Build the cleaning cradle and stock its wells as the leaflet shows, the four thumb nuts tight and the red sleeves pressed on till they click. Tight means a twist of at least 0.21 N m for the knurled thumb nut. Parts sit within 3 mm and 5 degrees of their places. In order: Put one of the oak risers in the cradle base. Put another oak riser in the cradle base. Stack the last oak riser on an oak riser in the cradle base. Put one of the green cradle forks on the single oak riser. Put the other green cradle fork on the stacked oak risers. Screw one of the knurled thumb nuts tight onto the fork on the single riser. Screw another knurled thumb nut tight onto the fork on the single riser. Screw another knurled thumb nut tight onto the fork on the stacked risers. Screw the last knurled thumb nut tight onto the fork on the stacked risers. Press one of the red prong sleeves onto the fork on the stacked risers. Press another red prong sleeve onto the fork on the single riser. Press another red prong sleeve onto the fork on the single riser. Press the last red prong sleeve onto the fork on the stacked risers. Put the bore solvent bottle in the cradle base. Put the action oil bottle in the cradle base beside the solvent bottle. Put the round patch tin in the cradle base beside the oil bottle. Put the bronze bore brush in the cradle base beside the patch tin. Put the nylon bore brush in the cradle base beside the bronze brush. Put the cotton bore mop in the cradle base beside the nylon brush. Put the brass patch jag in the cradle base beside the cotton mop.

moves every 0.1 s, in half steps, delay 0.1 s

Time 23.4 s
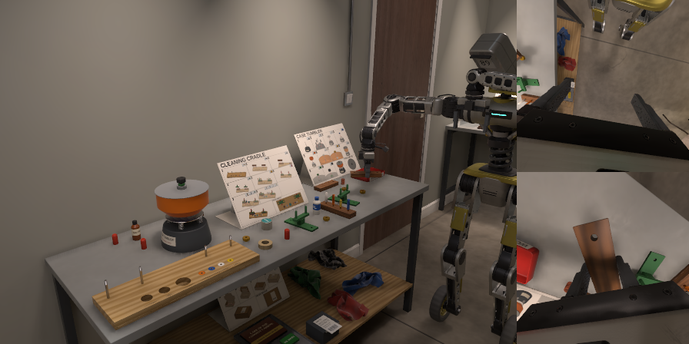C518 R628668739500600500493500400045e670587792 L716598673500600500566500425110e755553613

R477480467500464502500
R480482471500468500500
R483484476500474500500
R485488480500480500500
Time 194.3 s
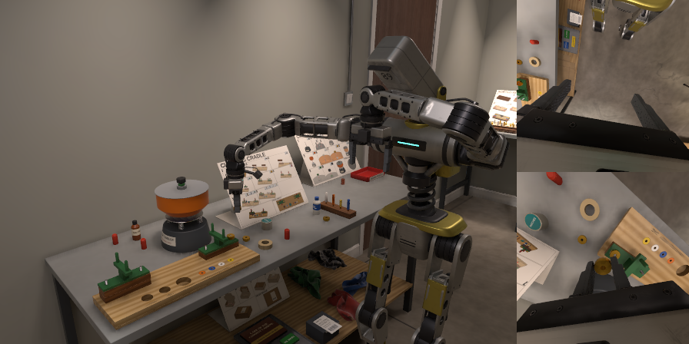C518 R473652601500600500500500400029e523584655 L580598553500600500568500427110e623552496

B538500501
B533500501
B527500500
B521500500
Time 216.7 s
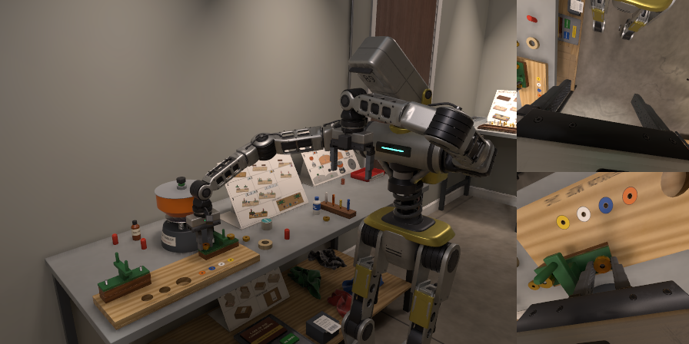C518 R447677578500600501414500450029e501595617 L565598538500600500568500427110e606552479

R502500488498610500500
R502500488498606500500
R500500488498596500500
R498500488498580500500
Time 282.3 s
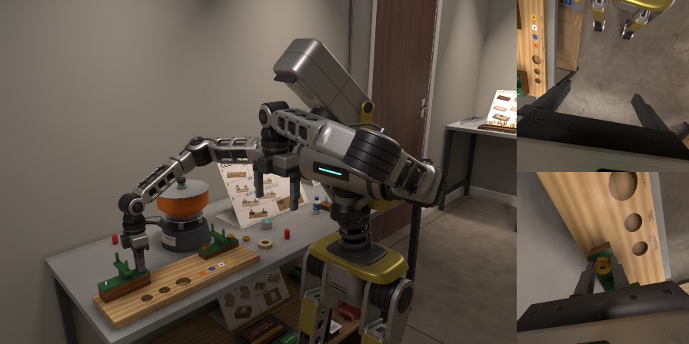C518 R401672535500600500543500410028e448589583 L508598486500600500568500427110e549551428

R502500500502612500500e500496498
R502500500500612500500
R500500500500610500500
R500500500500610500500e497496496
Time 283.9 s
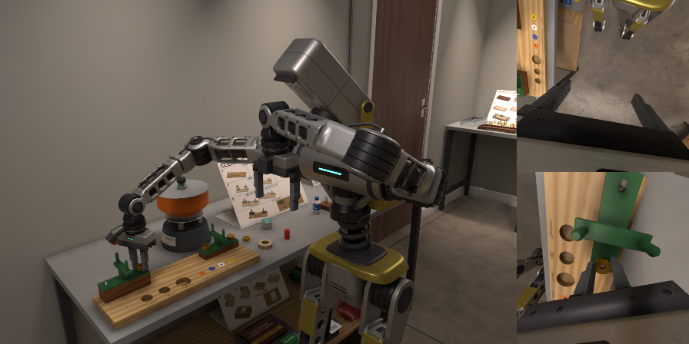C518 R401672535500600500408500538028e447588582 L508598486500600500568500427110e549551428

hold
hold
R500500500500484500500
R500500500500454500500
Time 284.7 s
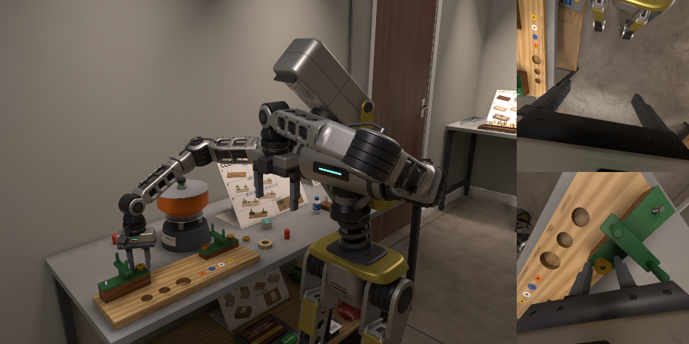C518 R401672535500600500402500479039e448589583 L508598486500600500568500427110e549551428

R500498500500390500500
R502500502500390500500
R500500500500390500500
R500500500500390500500e497496496
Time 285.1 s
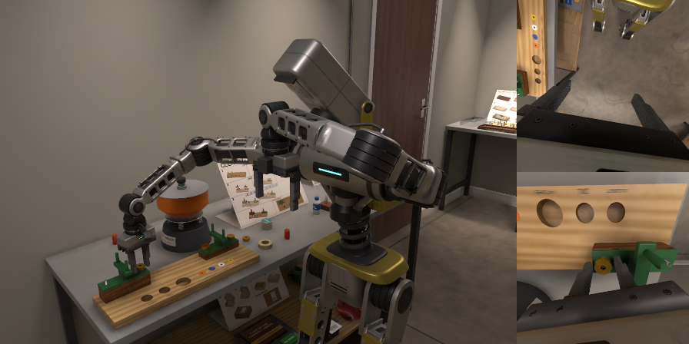C518 R401672535500600500450500413039e448589583 L508598486500600500568500427110e549552428

R500500500500390500500
R500500500500390500500
R500502502502390498500
R498500500500390498500
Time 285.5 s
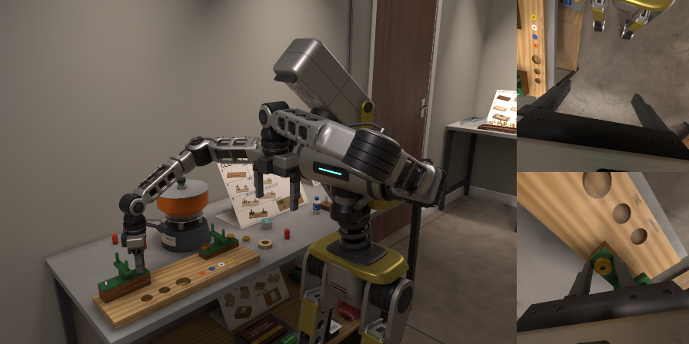C518 R401672535500600500530500405039e448589583 L508598486500600500568500427110e549551428

R500500498500390500500
R500500500500390500500e500498500
R500500500500388500500
R500500500500390500500
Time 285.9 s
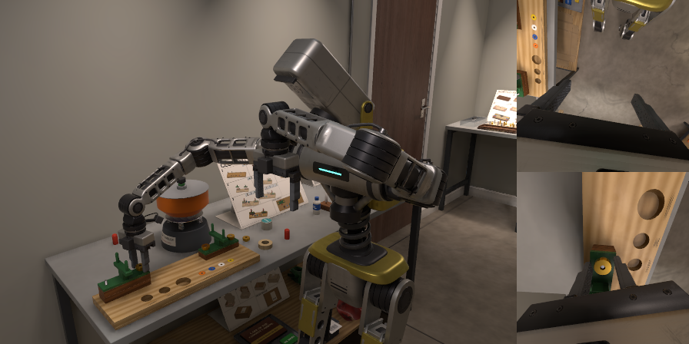C518 R401672535500600500591500458039e448589583 L508598486500600500568500427110e549552428

R500500500500390500500e500498500
R500500502500390500500
R500500500500390500500
R500500500500390500500
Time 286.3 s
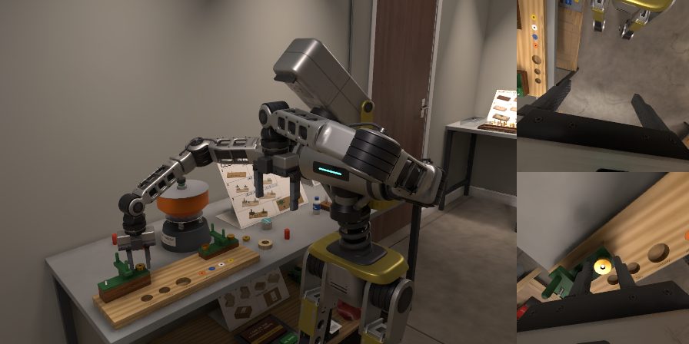C518 R401672535500600500592500539039e448589583 L508598486500600500568500427110e549551428

R500500500500398500500e500496500
R500500500500414500500
R500500498500440500500
R500500500500472500500
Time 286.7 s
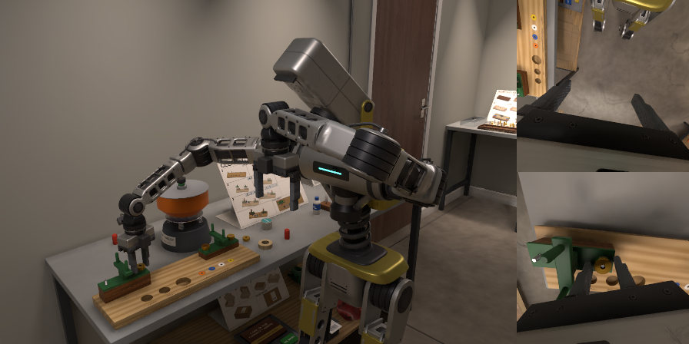C518 R401672535500600500545500589039e448589583 L508598486500600500568500427110e549551428

hold
hold
R500500500500502500461
hold
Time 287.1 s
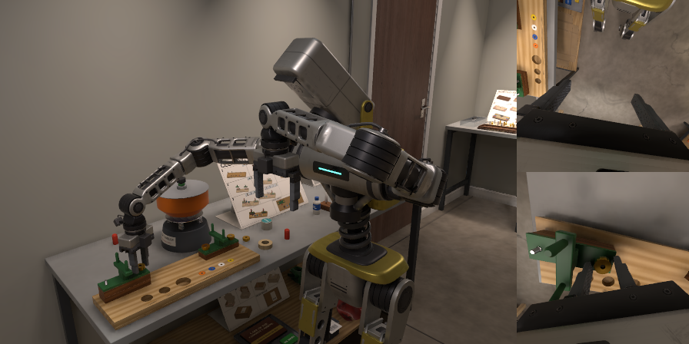C518 R401672535500600500539500592031e448590583 L508598486500600500568500427110e549551427

hold
hold
R500500500500504500500
R500500500500530500500
R500500500500560500500
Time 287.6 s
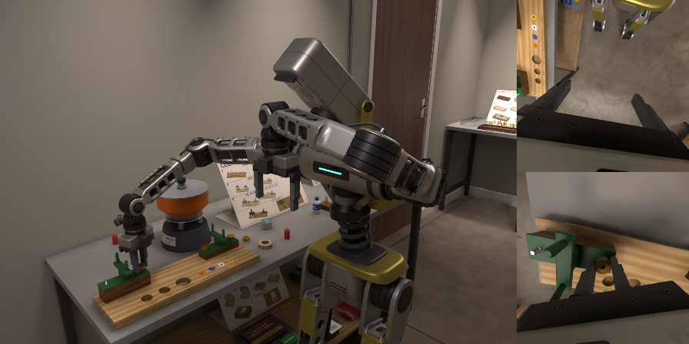C518 R401672535500600500540500592028e448590583 L508598486500600500568500427110e549551427

R500500500500586500500
R500500500500602500500e497494496
R500500502500610500500
R500500502500610500500
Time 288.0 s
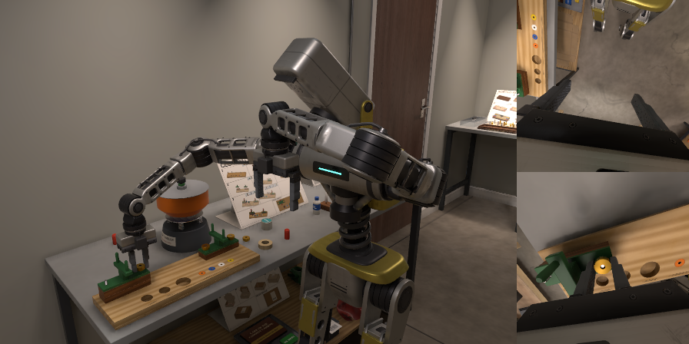C518 R401672535500600500585500553028e448589583 L508598486500600500568500427110e549551427

R500500502500610500500
R500500502500610500500
R500500502502610500500e500496498
R500500502502610500500
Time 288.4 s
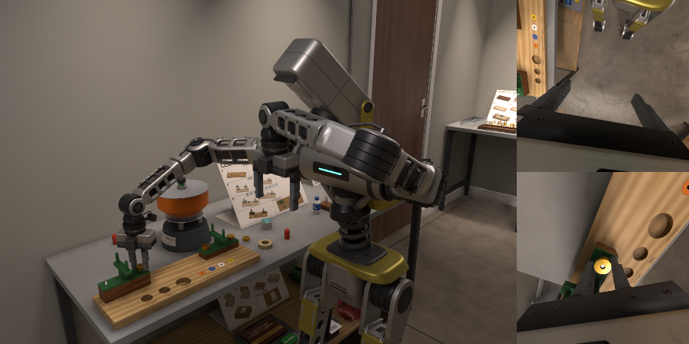C518 R401672535500600500596500474028e448590583 L508598486500600500568500427110e549551428

R502500502500610500500
R502500502500612500500
R502500502500612500500e495494495
R502500500502610500500
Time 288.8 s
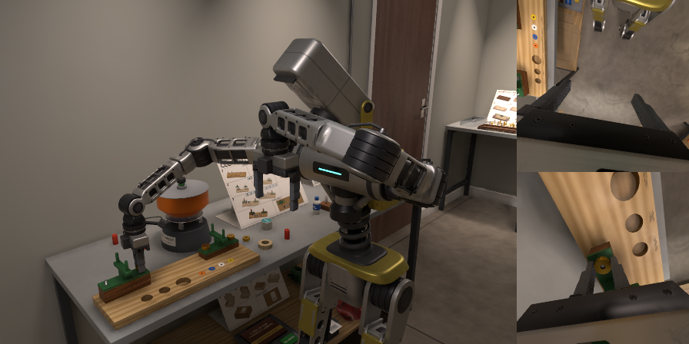C518 R401672535500600500545500411028e448590583 L508598486500600500568500427110e549552428

R502500500500610500500
R502500500500610500500
R502500500500610500500
R502500500500610500500e497494496
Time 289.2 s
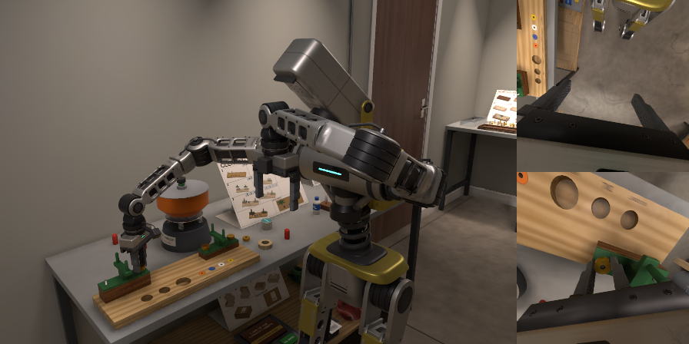C518 R401672535500600500455500411028e448589583 L508598486500600500568500427110e549552428

R502502500500610500500
R502502500500610500500
R502502500500610500500
R502502500500608500500
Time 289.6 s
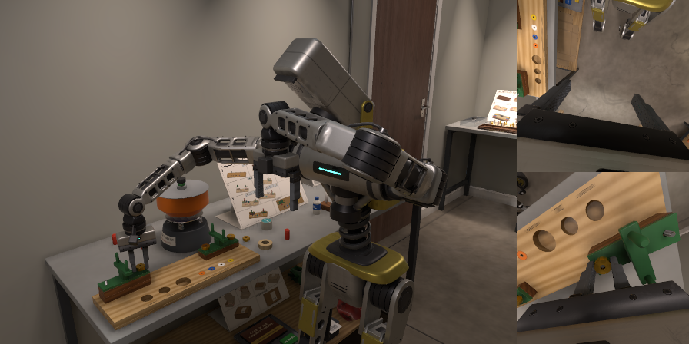C518 R401672535500600500407500464028e448588582 L508598486500600500568500427110e549551428

R500502500500594500500e497498496
R500502500500574500500
R500502500500544500500
hold
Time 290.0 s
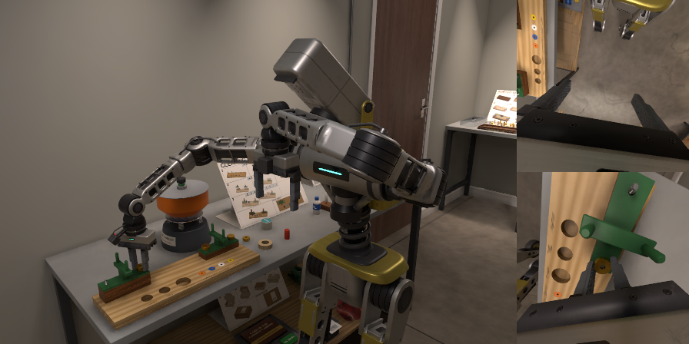C518 R401672535500600500405500532028e447588582 L508598486500600500568500427110e549552428

hold
hold
R500500500500500500511
hold
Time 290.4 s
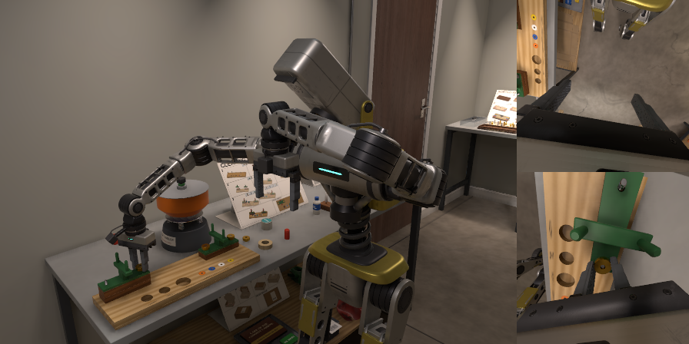C518 R401672535500600500408500539028e447588582 L508598486500600500568500427110e549552428

hold
R500500498500498500500
R500500498500482500500
R500500500500454500500
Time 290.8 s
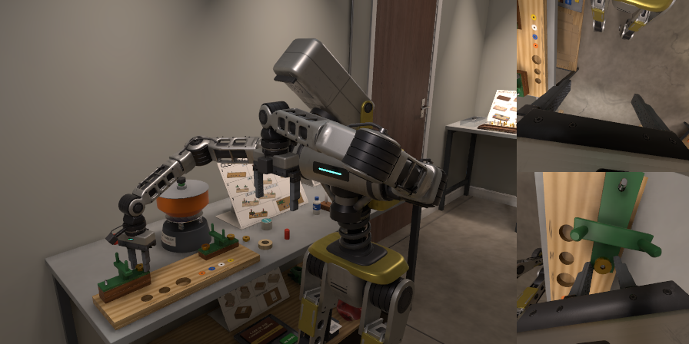C518 R401672535500600500407500537039e447588582 L508598486500600500568500427110e549552428

R500500500500426500500
R500500500500404500500e497496496
R500500500500394500500
R500500500500390500500
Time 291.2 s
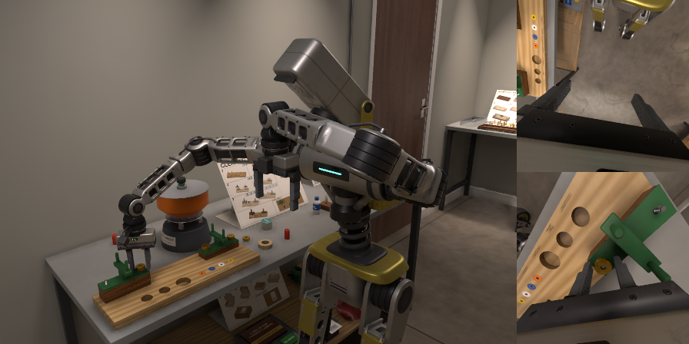C518 R401672535500600500402500478039e447588582 L508598486500600500568500427110e549552428

R500500502500390500500
R500500500500390500500
R500500500500390498500e500496498
R500500500500390498500
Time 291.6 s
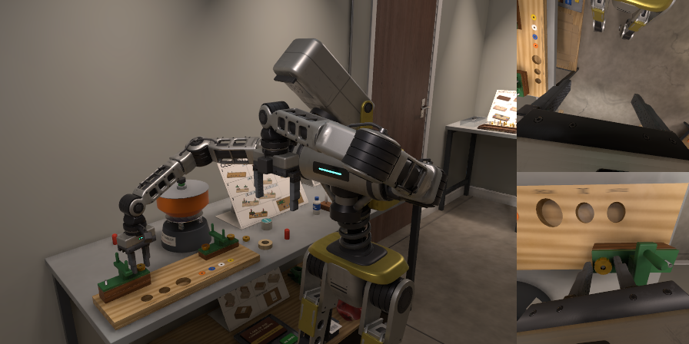C518 R401672535500600500450500413039e448589583 L508598486500600500568500427110e549552428

R498500498500390500500
R500502500500390500500
R500500500500390500500
R500500500500390500500e500496500
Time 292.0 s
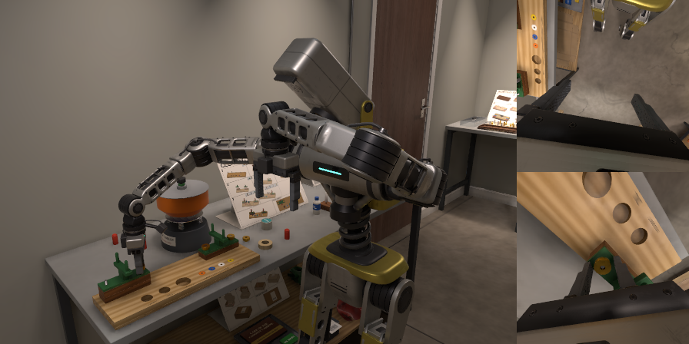C518 R401672535500600500531500405039e448589583 L508598486500600500568500427110e549551428

R500500502500390500500
R500498500500390498500
R500500500500390498500
R500500498500390500500
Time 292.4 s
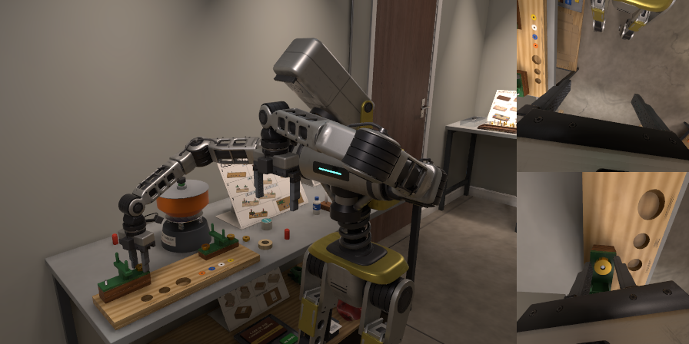C518 R401672535500600500591500458039e448589583 L508598486500600500568500427110e549551427

R500500500500390500500e500496500
R500500502500390500500
R500500500500390500500
R500500500500390500500
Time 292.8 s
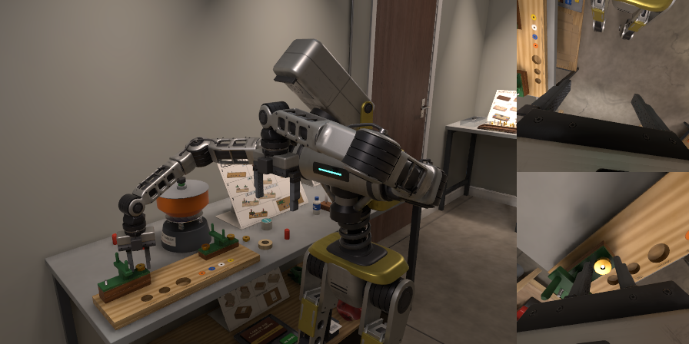C518 R401672535500600500592500539039e448590583 L508598486500600500568500427110e549552428

R500500500500398500500
R500500500500412500500e500498500
R500500500500440500500
R500500500500474500500
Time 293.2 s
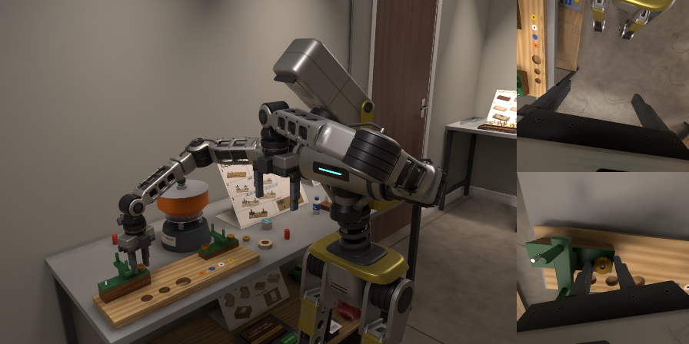C518 R401672535500600500544500590039e448590583 L508598486500600500568500427110e549551428

R500500500500494500500
R500500500
hold
R500500500500500500461
hold
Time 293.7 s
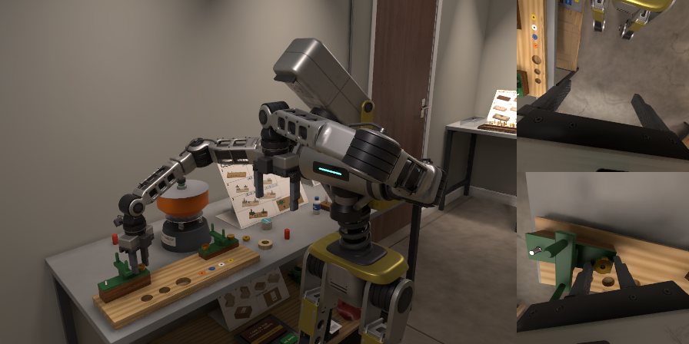C518 R401672535500600500538500592038e448590583 L508598486500600500568500427110e549551428

hold
hold
R500500500500506500500
R500500500500532500500
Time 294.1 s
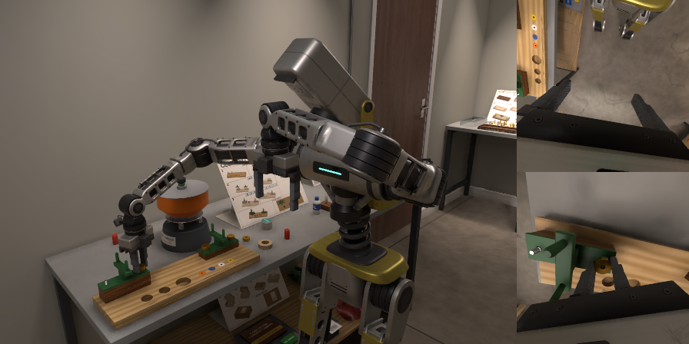C518 R401672535500600500539500592028e448590583 L508598486500600500568500427110e549551428

R500500500500560500500
R500500500500586500500e497496496
R500502500500602500500
R500502500500608500500
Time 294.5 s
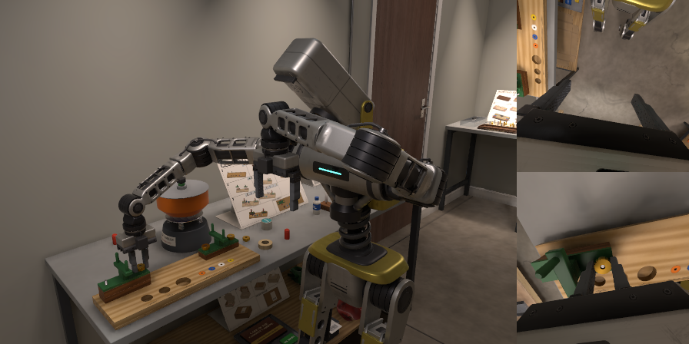C518 R401672535500600500579500562028e448590583 L508598486500600500568500427110e549551427

R500502502500610500500
R500502502500610500500e500494500
R500502502502610500500
R500502500502610500500
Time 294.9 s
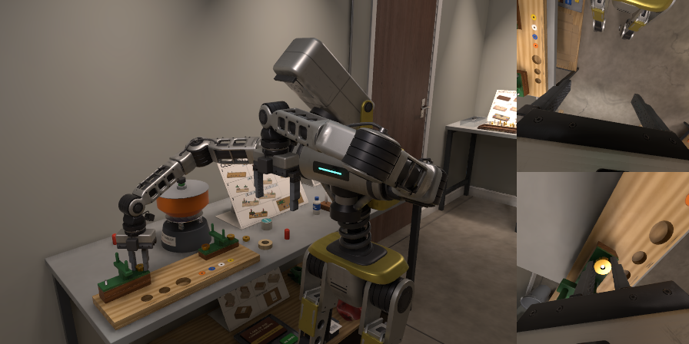C518 R401672535500600500599500484027e448589583 L508598486500600500568500427110e549551427

R500500500500610500500
R500502500500610502500
R500502500500612502500e498496498
R500502500500612500500
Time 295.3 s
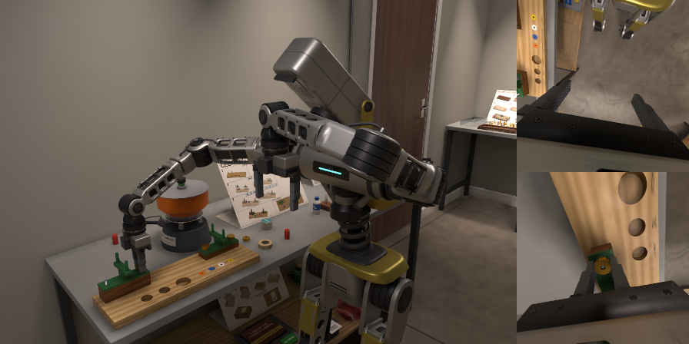C518 R401672535500600500554500416027e448590583 L508598486500600500568500427110e549551427

R500502500500610500500
R500502500502610500500
R500502500502610500500e499492496
R500502500500610500500
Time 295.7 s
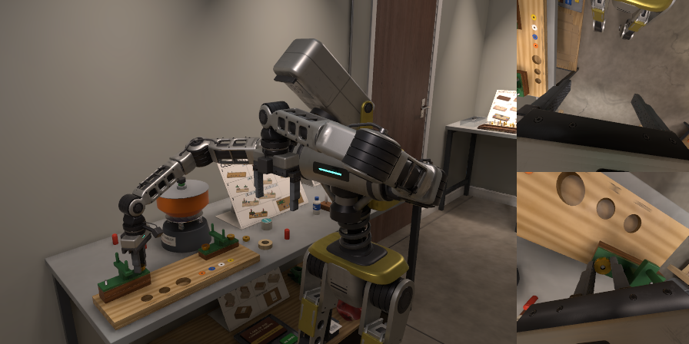C518 R401672535500600500474500403027e448589583 L508598486500600500568500427110e549552428

R500502500500610500500
R500502500502610500500
R500502500502610500500
R500502500500610500500e500498500
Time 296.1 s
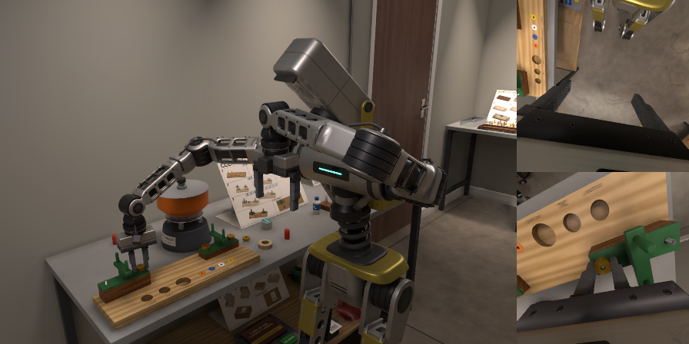C518 R401672535500600500411500454027e448589582 L508598486500600500568500427110e549551428

R500502500500608500500
R500502500500594500500
R500502500500576500500
R500502500500544500500e497494496
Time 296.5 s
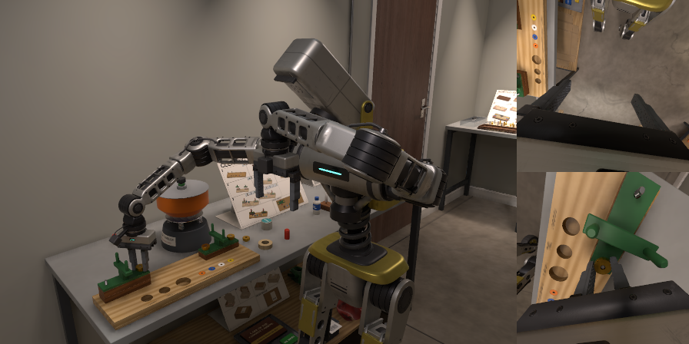C518 R401672535500600500404500526027e447589582 L508598486500600500568500427110e549552428

hold
R500502500500502500500
hold
R500502500500500500512
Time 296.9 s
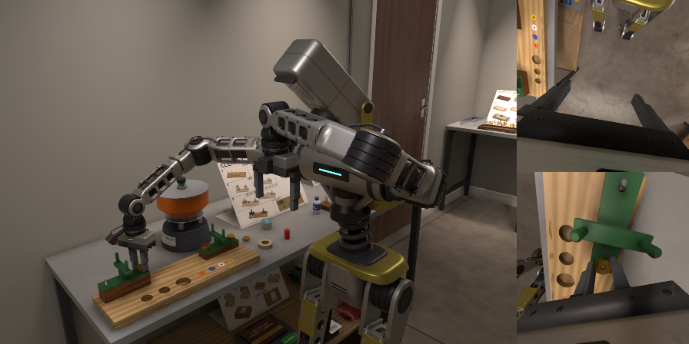C518 R401672535500600500408500539027e447588582 L508598486500600500568500427110e549552428

hold
R500500500
hold
R500498500500494500500
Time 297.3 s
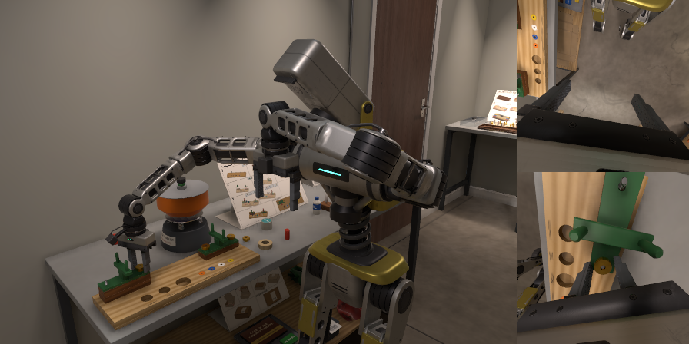C518 R401673535500600500408500539039e447588582 L508598486500600500568500427110e549552428

R500500500500468500500
R500500500500440500500
R500500500500414500500
R500500500500398500500
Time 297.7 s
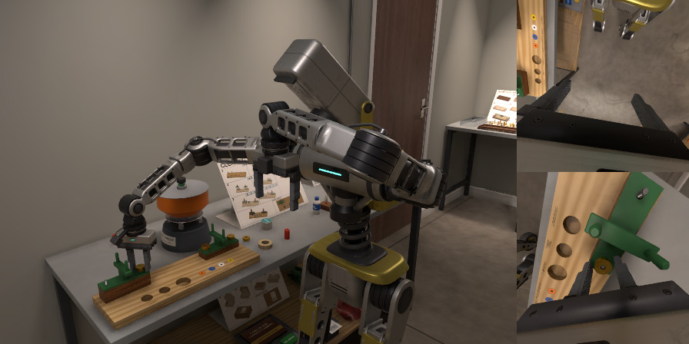C518 R401672535500600500400500498039e447589582 L508598486500600500568500427110e549552428

R500500500500392500500e500500500
R500500500500390500500
R500500500500390500500
R500502502500390498500e497500496
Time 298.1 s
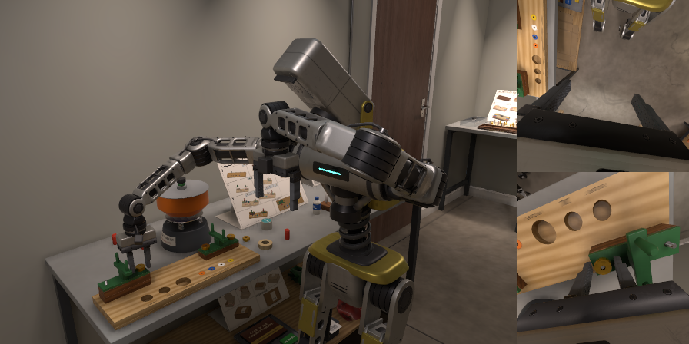C518 R401672535500600500433500426039e448589583 L508598486500600500568500427110e549552428

R500500500500390498500
R498498498500390500500
R500500500500390500500
R500500500500390500500
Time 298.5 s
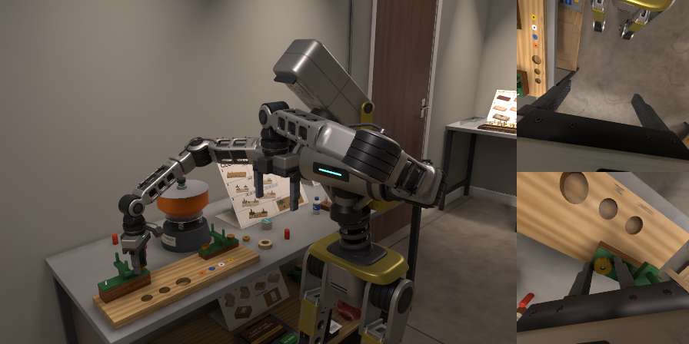C518 R401672535500600500500500400039e448589582 L508598486500600500568500427110e549552428

R500500500500390500500e497496496
R500500500500390500500
R500500498500390500500
R500500500500390498500
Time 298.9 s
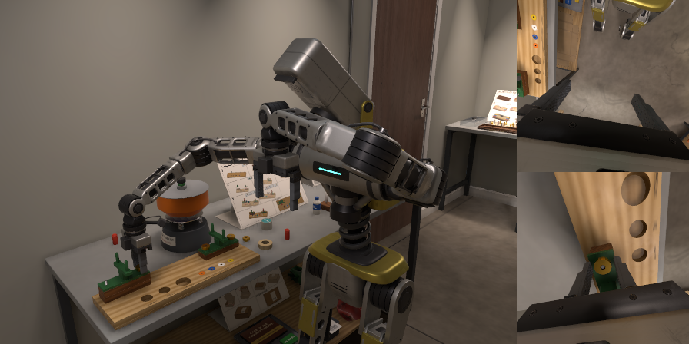C518 R401672535500600500580501440039e448589583 L508598486500600500568500427110e549551428

R500500500500390498500
R500500500500390500500e500498500
R500500500500390500500
R500500500500388500500
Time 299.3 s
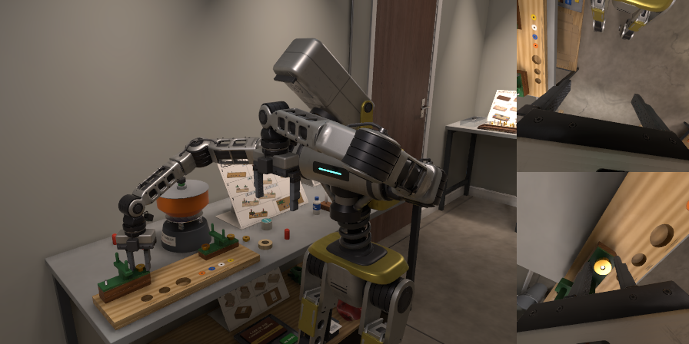C518 R401672535500600500600500509039e448590583 L508598486500600500568500427110e549551428

R500502502500388500500
R500500500500392500500e500494500
R500500500500406500500
R500498498500426500500
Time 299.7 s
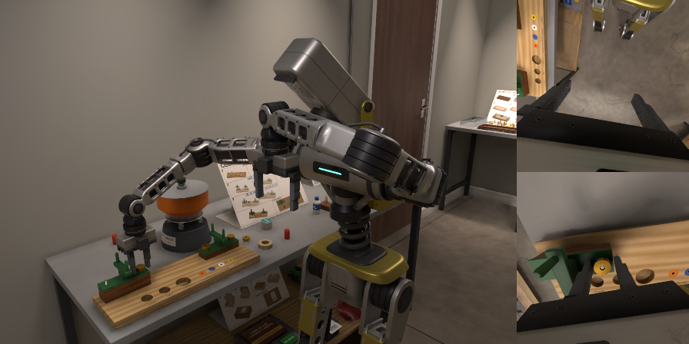C518 R401673535500600501562500579039e448590583 L508598486500600500568500427110e549551427

R500500502500458500500
hold
R500500500500498500500
hold
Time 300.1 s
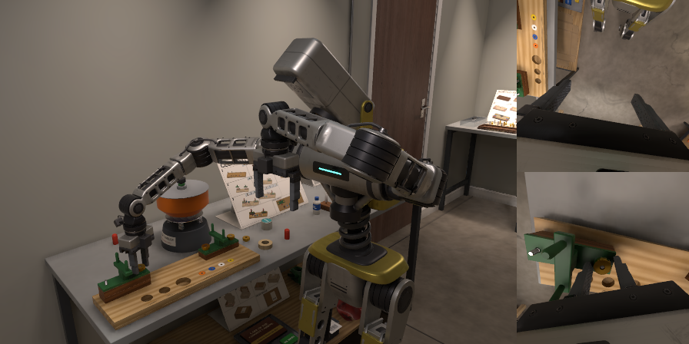C518 R401672535500600500538500592039e448590583 L508598486500600500568500427110e549551427

R500500500500500500481
hold
hold
R500500500
R500500500500512500500
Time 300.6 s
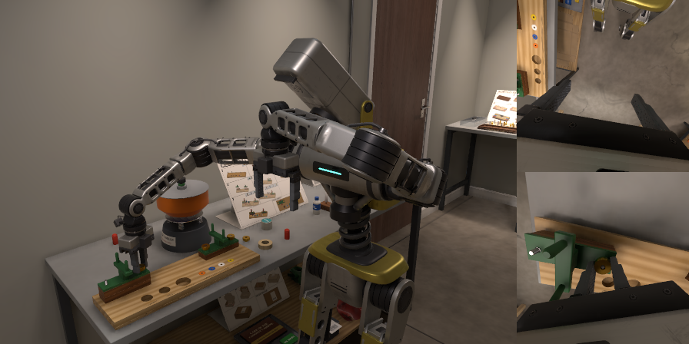C518 R401672535500600500538500592027e448590583 L508598486500600500568500427110e549551427

R500500500500534500500
R500500500500560500504
R500500500500586500500
R500500500500602500500e497496496
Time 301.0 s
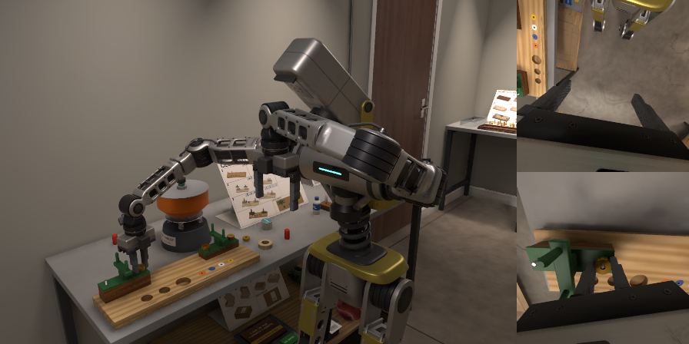C518 R401672535500600500560500580027e448590583 L508598486500600500568500427110e549551427

R500500500500606500500
R500500500500606500500
R500500500500606500500
R500500500500606500500
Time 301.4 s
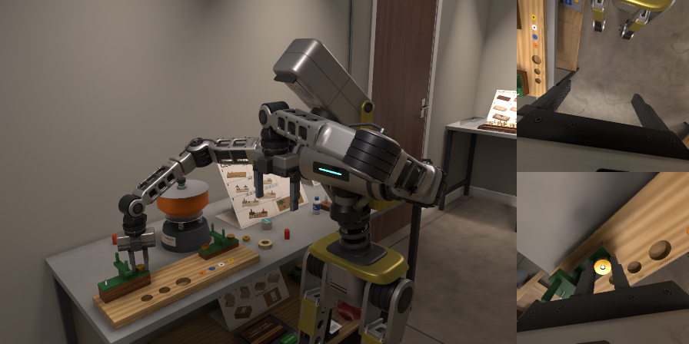C518 R401673535500600500599500514027e448590583 L508598486500600500568500427110e549552428

R500500500500606500500e497494496
R500500500500606500500
R500500500500606500500
R500500500502606500500
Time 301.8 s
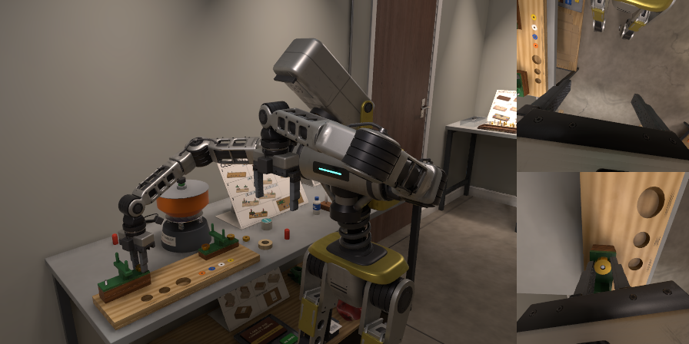C518 R401673535500600500573500431027e448589582 L508598486500600500568500427110e549551428

R502500500502606500500
R502500500500606502500e498492498
R502500500500606502500
R502500500500606500500
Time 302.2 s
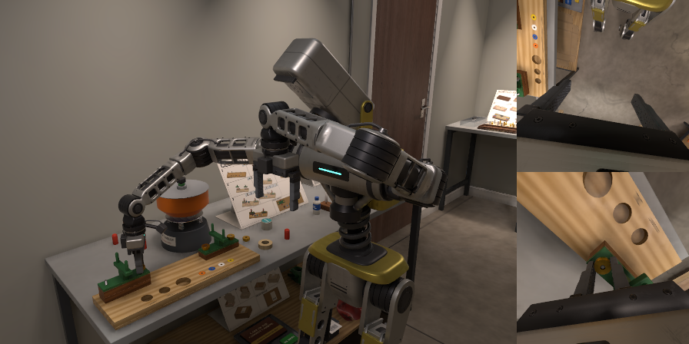C518 R401673535500600500511500401027e448589582 L508598486500600500568500427110e549551428

R502500500500606500500
R502500500500608500500
R502500500500608500500e497494496
R502500500500596500500
